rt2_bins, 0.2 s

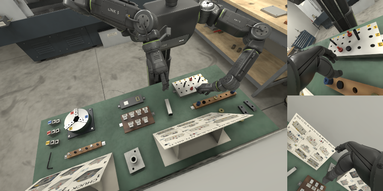R 448 -227 427, 0 0 -100, 100 0 0, 81, tips 13 -11 103, 20 89 104, 5 90 105, -8 33 56, -18 32 51. L 391 117 71, -1 0 -100, 77 63 -1, 31, tips 13 -17 105, 20 -61 106, 5 -61 105, -9 -34 54, -18 -33 49. Base. Camera 758 -368 815, -55 11 -83, 32 94 -8

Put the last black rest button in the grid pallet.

0 128 128 128 128 128 128 0 128 128 128 128 128 128 128 128 128 128 128 128 128 128 128 151 124 119 128 129 141 155 128 128 128 128 128 128 128 128 128 128 128 128 128 128 129 128 128 128
